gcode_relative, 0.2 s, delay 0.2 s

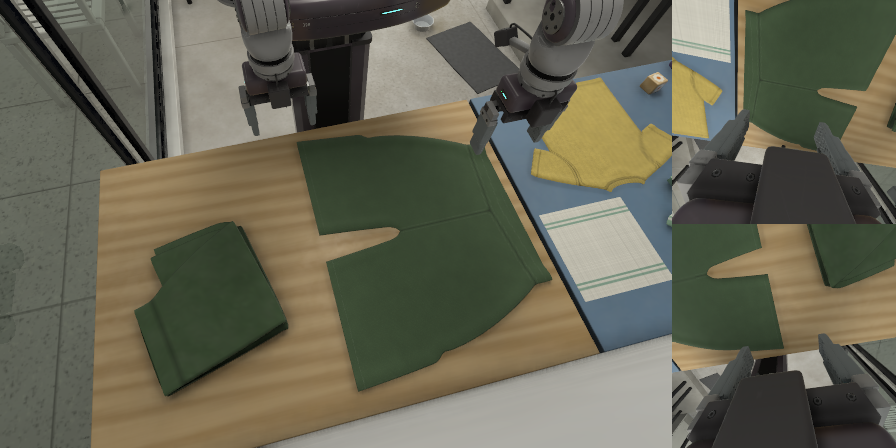R 295 -178 287, 0 0 -100, 0 -100 0, 94. L 454 177 322, 0 0 -100, 0 -100 0, 94. Base. Camera 795 -197 841, -44 10 -89, 24 97 -1

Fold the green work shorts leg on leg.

T1 G91 G1 X5.8 Y0.9 Z-1.5 A-0.1 B0.4 C0.0 S94.0
T2 G91 G1 X6.0 Y1.0 Z-2.6 A-0.1 B0.4 C0.0 S94.0
M100 (base) 39.4 5.8 0.0
